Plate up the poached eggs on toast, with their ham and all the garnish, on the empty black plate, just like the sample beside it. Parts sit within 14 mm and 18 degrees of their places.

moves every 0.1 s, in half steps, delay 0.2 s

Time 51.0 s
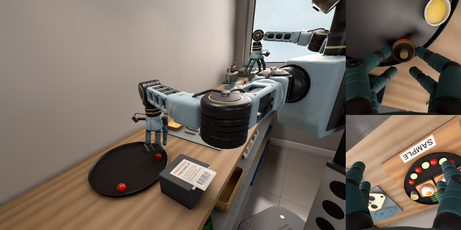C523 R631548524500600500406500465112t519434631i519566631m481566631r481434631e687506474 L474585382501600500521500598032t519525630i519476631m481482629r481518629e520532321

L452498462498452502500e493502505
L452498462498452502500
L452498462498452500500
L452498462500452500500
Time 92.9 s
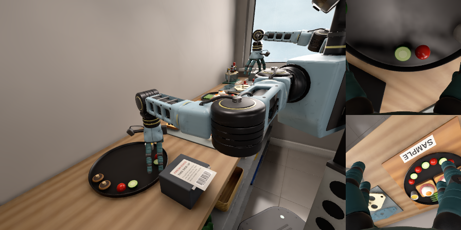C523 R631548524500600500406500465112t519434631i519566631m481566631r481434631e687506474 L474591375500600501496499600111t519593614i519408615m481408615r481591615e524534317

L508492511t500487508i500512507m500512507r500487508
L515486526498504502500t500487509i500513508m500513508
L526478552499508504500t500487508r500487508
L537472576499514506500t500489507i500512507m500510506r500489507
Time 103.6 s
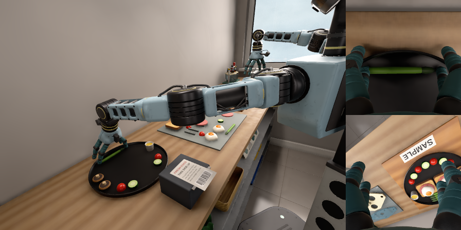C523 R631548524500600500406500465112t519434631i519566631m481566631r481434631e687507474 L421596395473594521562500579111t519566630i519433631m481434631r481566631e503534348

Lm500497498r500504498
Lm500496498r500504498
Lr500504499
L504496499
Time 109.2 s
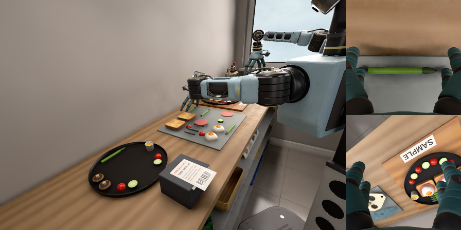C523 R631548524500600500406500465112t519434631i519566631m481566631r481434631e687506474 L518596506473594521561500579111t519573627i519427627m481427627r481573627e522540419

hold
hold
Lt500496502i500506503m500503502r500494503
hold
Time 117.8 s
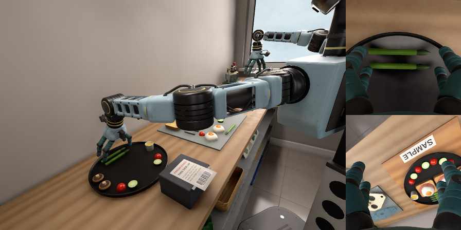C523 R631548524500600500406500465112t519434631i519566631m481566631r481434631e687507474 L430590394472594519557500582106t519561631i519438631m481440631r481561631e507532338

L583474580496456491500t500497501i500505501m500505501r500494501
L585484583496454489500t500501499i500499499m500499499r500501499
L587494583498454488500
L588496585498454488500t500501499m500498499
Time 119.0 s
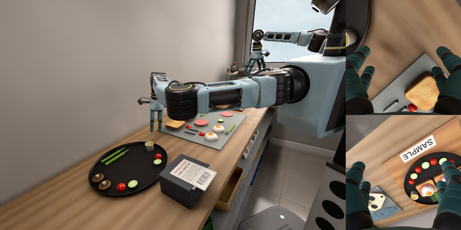C523 R631548524500600500406500465112t519434631i519566631m481566631r481434631e687507474 L472585434484599497482500598099t519558631i519442631m481443631r481558631e501534363

L587498581504454491500
L585498581504454491500
L585500581506454491500
L585500581508454490500
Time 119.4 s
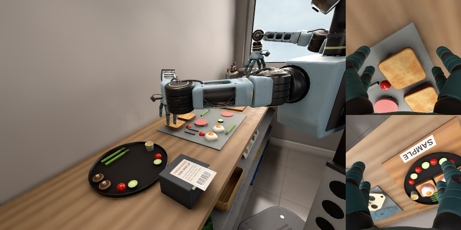C523 R631548524500600500406500465112t519434631i519566631m481566631r481434631e687507474 L486585448490599495456500590099t519558631i519442631m481443631r481558631e501535376

L585500579508454490500
L582502578509456492500
L572504565507462493500e518498564
L554504549505472495500e515496546
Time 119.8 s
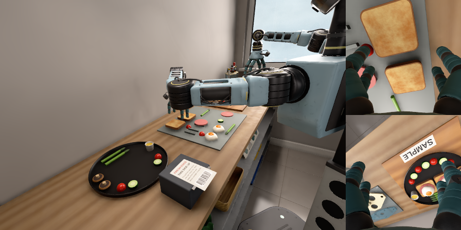C523 R631548524500600500406500465112t519434631i519566631m481566631r481434631e687507474 L501585462497600497434500575099t519558631i519442631m481443631r481558631e503536389

L534500530504482497500e512500530
Le505502515
Re494500501
hold
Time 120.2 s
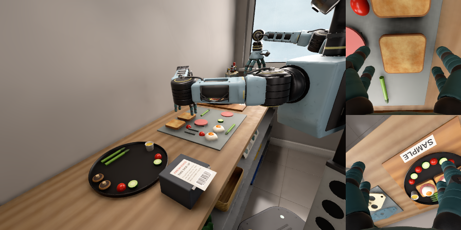C523 R631548524500600500406500465112t519434631i519566631m481566631r481434631e687506474 L510586471500600499422500563099t519558631i519442631m481443631r481558631e505536395

hold
L502500498
hold
hold
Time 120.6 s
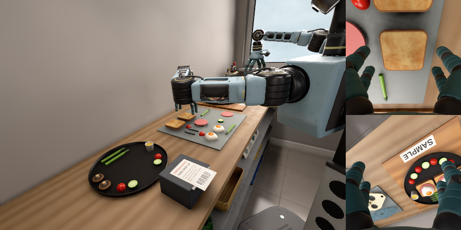C523 R631548524500600500406500465112t519434631i519566631m481566631r481434631e687506474 L510586471500600500422500563099t519558631i519442631m481443631r481558631e505535394

hold
L502500498
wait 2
L502508498
L502518498502498500500
L500532498
L500540498502496500500
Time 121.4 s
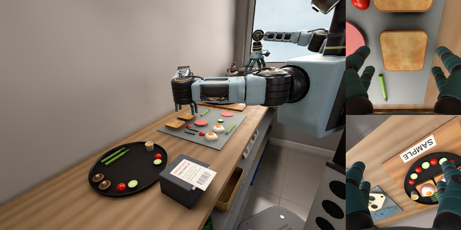C523 R631548524500600500406500465112t519434631i519566631m481566631r481434631e687506474 L510587471500600500422500563099t519558631i519442631m481443631r481558631e505535394

L502540500
L502532500
L502518500
L502508498
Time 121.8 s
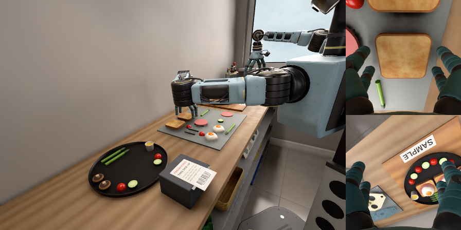C523 R631548524500600500406500465112t519434631i519566631m481566631r481434631e687506474 L510593471500600500421500561099t519558631i519442631m481443631r481558631e505538394

hold
hold
hold
Lt500494500i500505500m500505500r500494500
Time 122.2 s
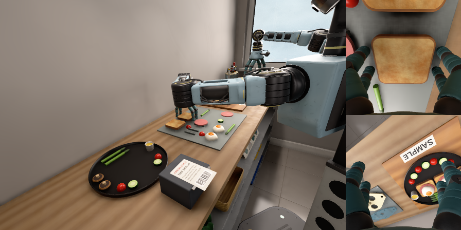C523 R631548524500600500406500465112t519434631i519566631m481566631r481434631e687506474 L510595471500600500421500561099t519558631i519442631m481443631r481558631e505538394

hold
Lt500494500i500505500m500505500
Lt500494500i500505500m500505500r500494500
Lt500494500i500505500m500505500r500494500
Lt500497500i500506500m500505500r500494500
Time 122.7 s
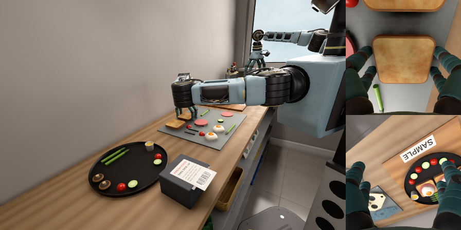C523 R631548524500600500406500465112t519434631i519566631m481566631r481434631e687506474 L510595471500600501421500561087t519550631i519447631m481448631r481552631e505538394

Lt500497501i500504501m500504501r500496501
Lt500495501i500507501m500507501r500494501
L502492498
L502480498
L496460491
L488442478
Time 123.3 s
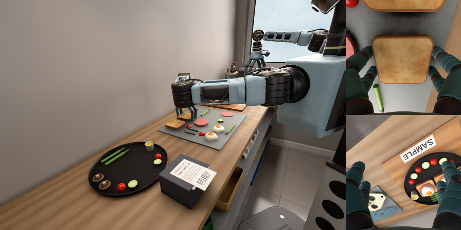C523 R631548524500600500406500465112t519434631i519566631m481566631r481434631e687506474 L510594471500600501421500561082t519548631i519450631m481450631r481548631e505538394

L473438454
L455452427
L440472404
L432488389498500500500
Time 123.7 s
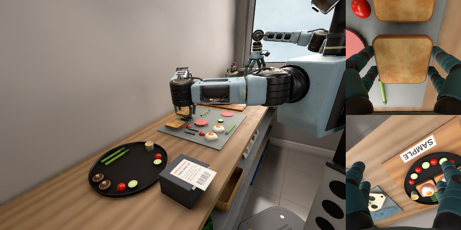C523 R631548524500600500406500465112t519434631i519566631m481566631r481434631e687506474 L506585465500600501421499561080t519547631i519451631m481451631r481548631e503535387

L428496384
L428498382
L426498382
L426498382
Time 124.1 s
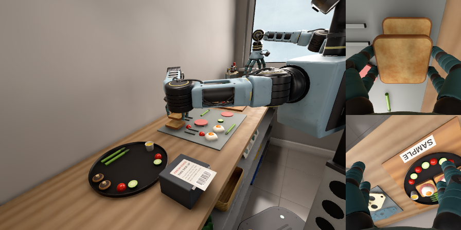C523 R631548524500600500406500465112t519434631i519566631m481566631r481434631e687506474 L493584446500600501421499561079t519547631i519451631m481452632r481547631e500534369

L426498382
L428498382
L428498382
L428498384
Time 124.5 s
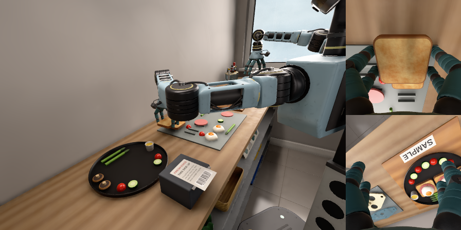C523 R631548524500600500406500465112t519434631i519566631m481566631r481434631e687507474 L480584426500600501421500561078t519546631i519452631m481452632r481547631e502533352

L428498384r500496500
L428498384
L428498384
L428498384e517502462
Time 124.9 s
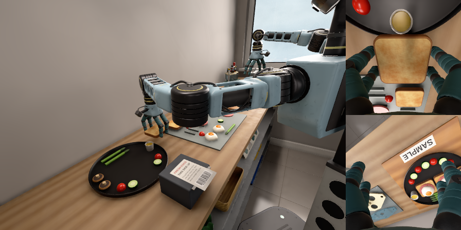C523 R631548524500600500406500465112t519434631i519566631m481566631r481434631e687507474 L467584407500600501421500561078t519546631i519452631m481452632r481546631e507531340

L435510397e515502473
L449530416
L467548445
L484558470
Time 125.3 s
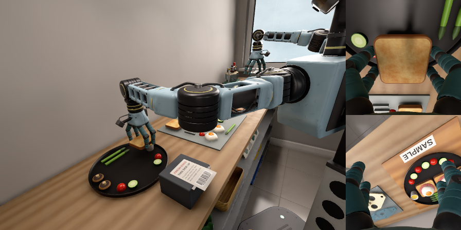C523 R631547524500600500406500465112t519434631i519566631m481566631r481434631e687506474 L455585389500600501421500561077t519546631i519452631m481452632r481546631e510530334

L496556489
L501548496
L504532497
L504516497
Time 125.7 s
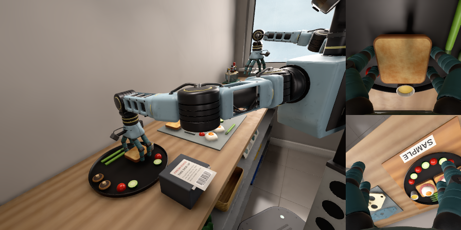C523 R631548524500600500406500465112t519434631i519566631m481566631r481434631e687507474 L453595385500600500421500561077t519546631i519452631m481452632r481546631e510530334

hold
hold
L502498500
hold
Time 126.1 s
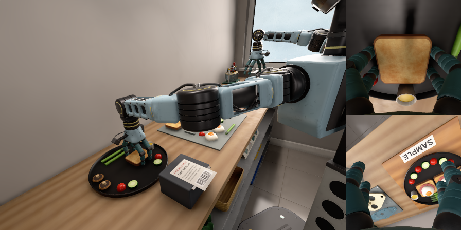C523 R631548524500600500406500465112t519434631i519566631m481566631r481434631e687506474 L453598385500600500421500561077t519546631i519452631m481452632r481546631e510530334

Li500503500m500502500r500498500
Lt500499500i500501500m500501500r500499500
Lt500501500i500499500m500499500r500501500
Lt500504500i500496500m500497500r500503500
Lt500506500i500494500m500494500r500505500
Lt500508500i500493500m500493500r500508500
Li500496500
Lm500498500
L502496500
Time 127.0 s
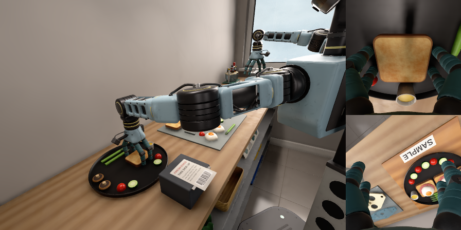C523 R631548524500600500406500465112t519434631i519566631m481566631r481434631e687506474 L453598385500600500421500561091t519553631i519446631m481446632r481552631e510530334

L504486499
L504472501
L510452510
L517438525
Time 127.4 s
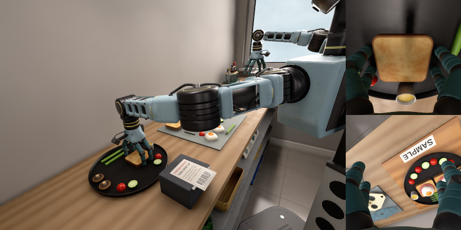C523 R631548524500600500406500465112t519434631i519566631m481566631r481434631e687506474 L453597385500600500421500561093t519555631i519445631m481445632r481555631e510530334

L535442552
L550458578
L562478600
L568490609
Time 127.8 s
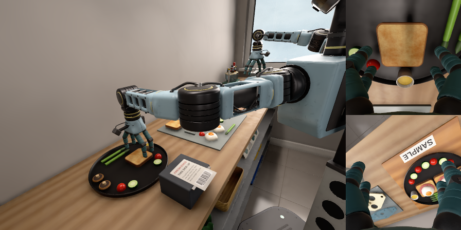C523 R631547524500600500406500465112t519434631i519566631m481566631r481434631e687506474 L456587391500600500421500561093t519555631i519445631m481445632r481555631e509530335

L571496615500502500500
L573498614
L573498614
L573498614
